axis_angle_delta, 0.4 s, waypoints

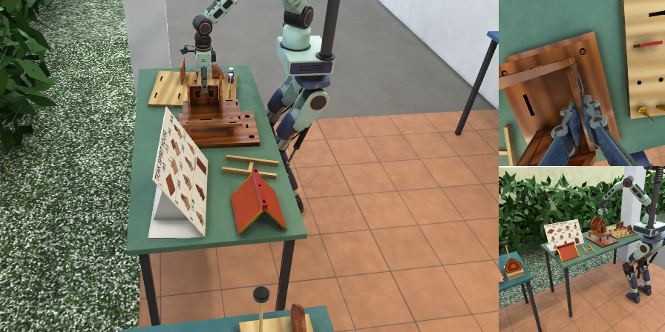R 489 250 930, 0 1 -100, -4 -100 -1, 7. Base. Camera 590 1979 1903, -14 -76 -63, -99 15 4

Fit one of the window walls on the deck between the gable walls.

rotation: 0.25 -0.95 -0.19 0.1; gripper: 2.8
base: 0.0 0.0 0.0
